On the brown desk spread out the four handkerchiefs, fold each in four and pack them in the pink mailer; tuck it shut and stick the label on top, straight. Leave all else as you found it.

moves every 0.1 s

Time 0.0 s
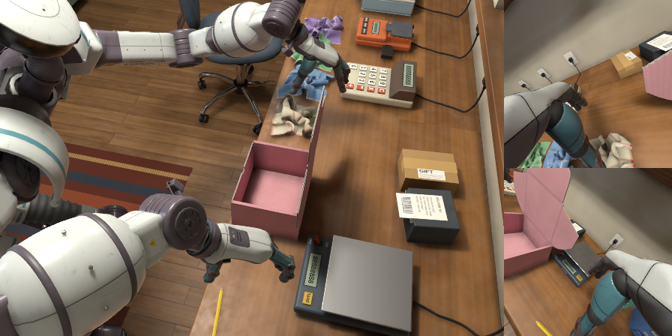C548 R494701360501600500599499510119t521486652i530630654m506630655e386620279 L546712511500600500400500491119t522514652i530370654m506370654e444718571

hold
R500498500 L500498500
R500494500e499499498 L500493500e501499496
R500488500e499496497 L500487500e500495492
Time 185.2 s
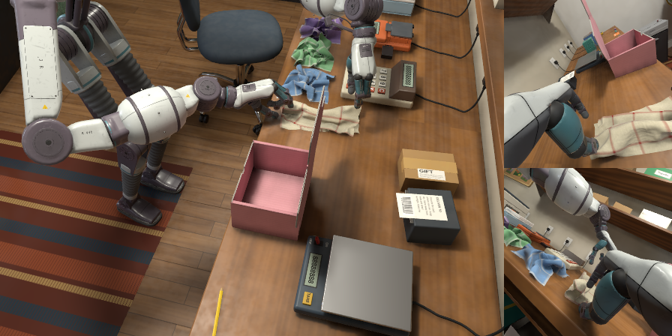C548 R523738521564576506576435507021t521530653i522588654m509554593e369707455 L574722514500600494491506599030t521477653i522407654m509446593e515683638

R509502500
R506501500t500496501
Rt500495501
R501502500
hold
Rt500495500
hold
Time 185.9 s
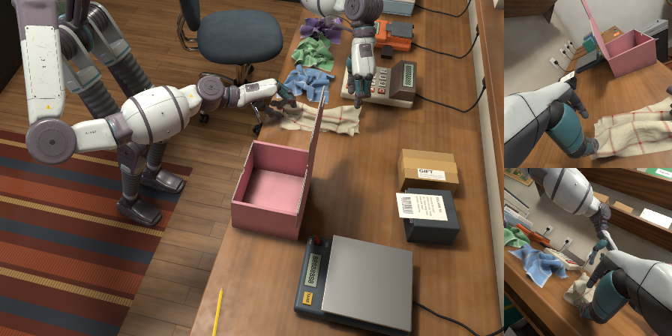C548 R525738521564576506576435507021t522529653i522588654m509554593e371707455 L574722514500600494491506599030t521477653i522407654m509446593e515683638

R502502500500502503500t500494500
R503502500499503506500t499494501e515492493
R505502500499505509500t499493501
R506502499499507512500
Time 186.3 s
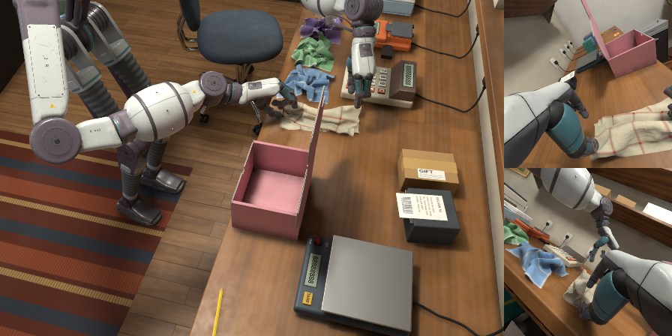C548 R526738521559581503581441504023t522528653i522588654m509554593e376704453 L574722514500600494491506599030t521477653i522407654m509446593e515683638

R505503499499508514500t499494501
R505503499500508514500
R504503499500508514500e527495500
R504503498500508514500t498494501e528495501
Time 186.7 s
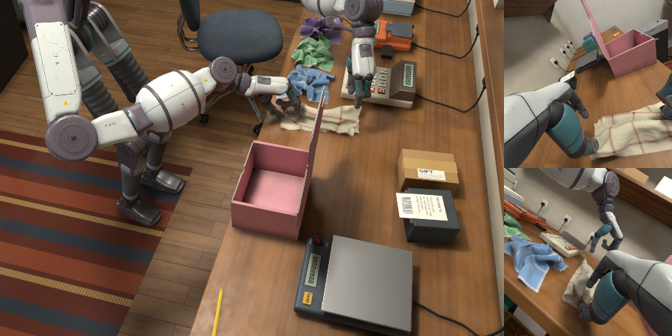C548 R527739520542591498591458494022t522528653i522588654m509554593e387702452 L574722515500600494491506599030t521477653i522407654m509446593e515683638

R504503498500507514500
R503503498501507513500t498494501
R503503498501506511500
R502503498501505508500
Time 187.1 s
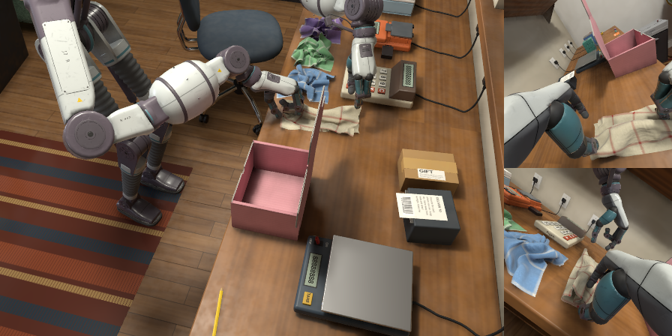C548 R527740519524597496596476484024t521527654i522588654m509554593e397701454 L574722515500600494491506599030t521477653i522407654m509446593e515683638

hold
hold
R499501500499500500500
hold
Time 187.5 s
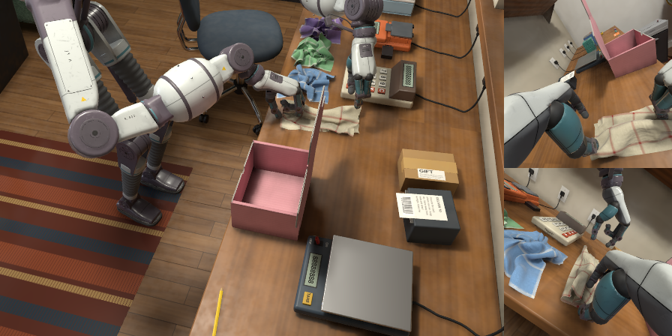C548 R527740519520598496596479482024t521526654i522588654m509554593e399701454 L574722514500600494491506599030t521477653i522407654m509446593e515683638

Rt500496500
Rt500501500
Rt500506500i500497501
Rt501506500
Rt501507499i501495500
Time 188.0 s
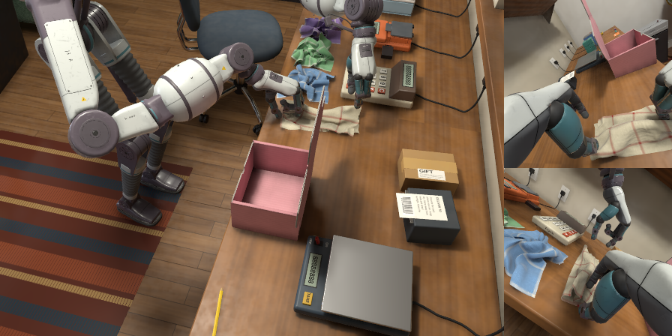C548 R527740519520598496596479482020t521530654i522586655m509554593e399701455 L574722514500600494491506599030t521477653i522407654m509446593e515683638

R501501499t501506500i501493500
Rt500505500i501493500
Ri501494500
Rt500505500i501493500
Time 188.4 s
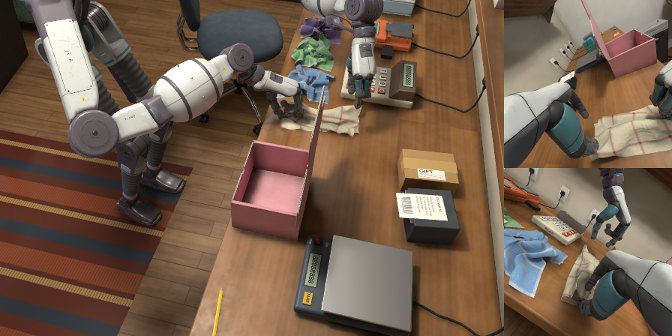C548 R528740519520598496596479482010t521536654i524578655m509554593e399701455 L574722514500600494491506599030t521477653i522407654m509446593e515683638

Rt500505500i500494500
Rt500505500i500494500
Rt500505500i501494500
Rt500505500i501494500
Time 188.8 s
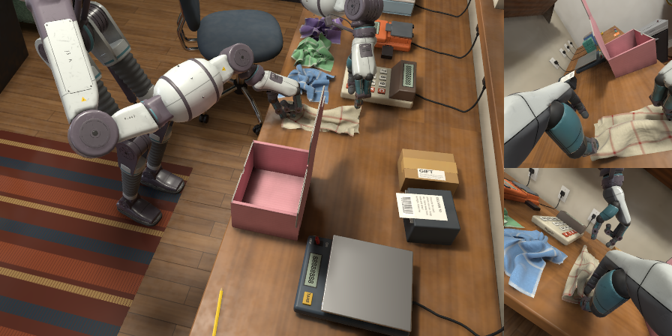C548 R528740519521598496596479482000t522542654i524571656m509554593e399701455 L574722514500600494491506599030t521477653i522407654m509446593e515683638

Rt500506500i501493500
Rt500506500i501493499
Rt500506499i501494498
Rt500507499
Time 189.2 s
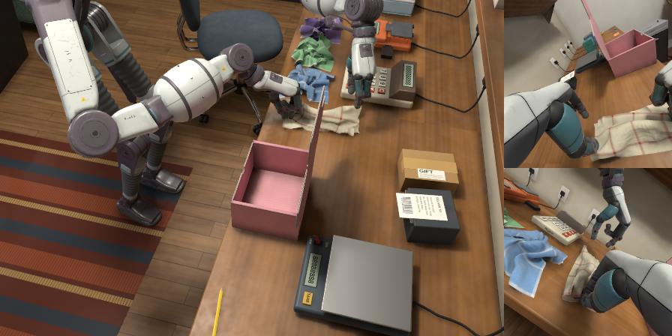C548 R528740519521598496596479482000t522546654i525566655m509554593e399701455 L574722514500600494491506599030t521477653i522407654m509446593e515683638

Rt500505498
Rt501510497i502490497m500500497
Rt501515495i502484495m500499496
Rt501516494i502483494m500499496
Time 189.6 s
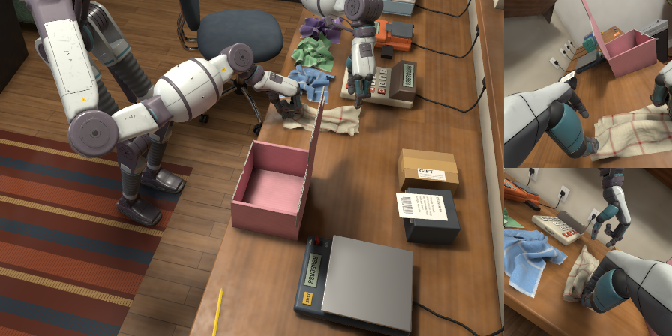C548 R528740519521598496596479482000t521547654i525565655m509554591e399701455 L574722514500600494491506599030t521477653i522407654m509446593e515683638

Rm500500496
Rt502517494i503484494m500500496
Rm500500496
Rm500500496
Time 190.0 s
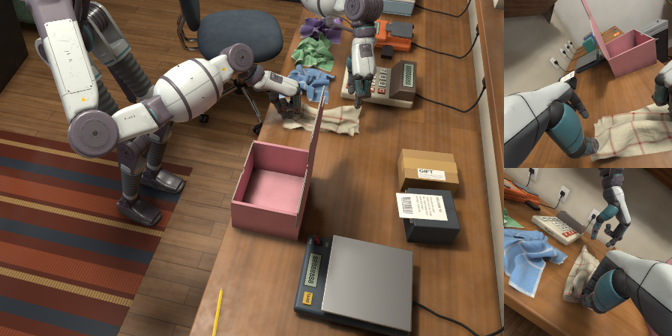C548 R528740519521598496596479482000t521547654i525564655m509554585e399701455 L574722514500600494491506599030t521477653i522407654m509446593e515683638

Rm500500496
Rm500500496
Rm500501497
Ri502484494m500501498
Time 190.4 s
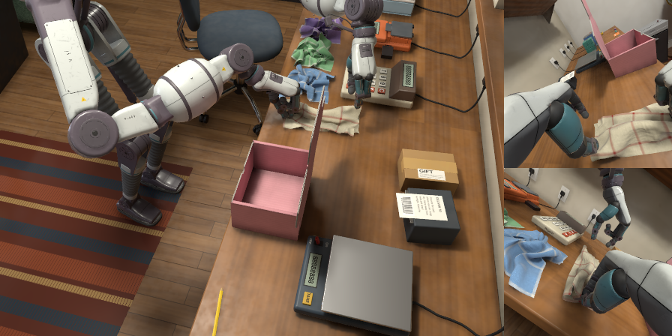C548 R528740519521598496596479482000t521547654i526564655m509555580e399701455 L574722514500600494491506599030t521477653i522407654m509446593e515683638

Rm500502498
R500499500
R500497499
R499494498
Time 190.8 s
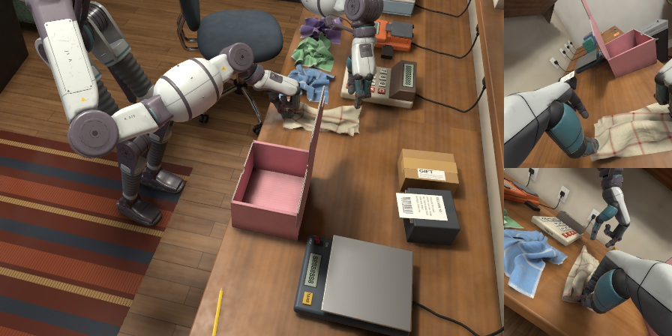C548 R528740519521598496596479482000t521547654i525564655m509556578e399701454 L574722514500600494491506599030t521477653i522407654m509446593e515683638

R498492496
R497492493
R496494490
R496496489501500500500e494492490
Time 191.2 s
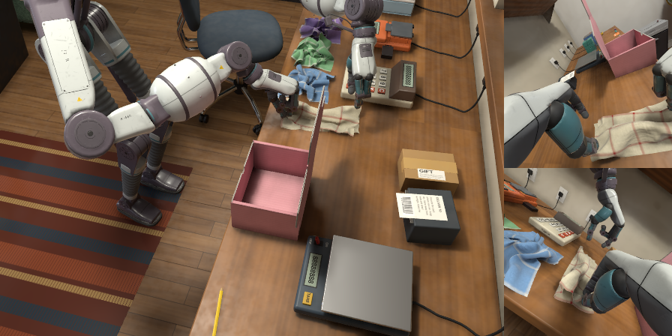C548 R526737516521598496596479482000t521547654i525564655m509556578e397700452 L574722514500600494491506599030t521477653i522407654m509446593e515683638

R496498489
R497499490
hold
hold
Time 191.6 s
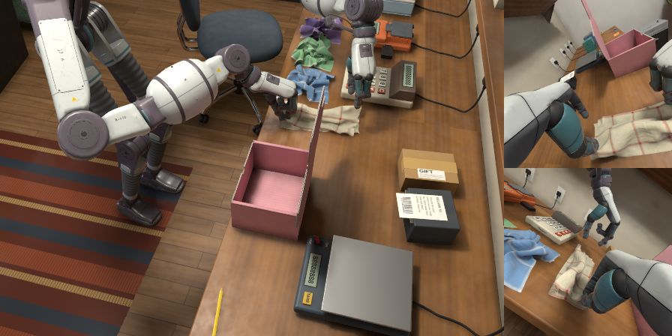C548 R525736513521598497596479482000t521547654i525564655m509556578e395697449 L574722514500600494491506599030t521477653i522407654m509446593e515683638

R500500500
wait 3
R498500497
R497500494
R495501491
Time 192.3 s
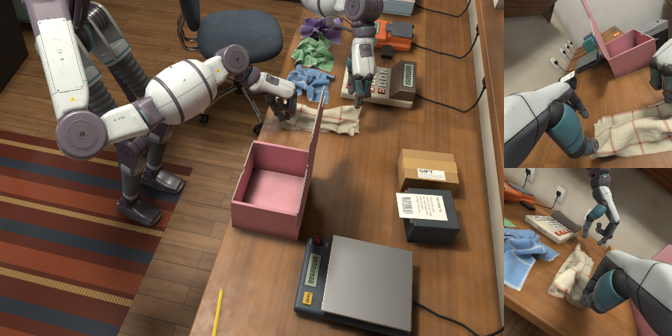C548 R524736511521598496596479482000t521547654i525564655m509556578e394697448 L574722514500600494491506599030t521477653i522407654m509446593e515683638

R495501489
R495503487
R495504487
R496505490
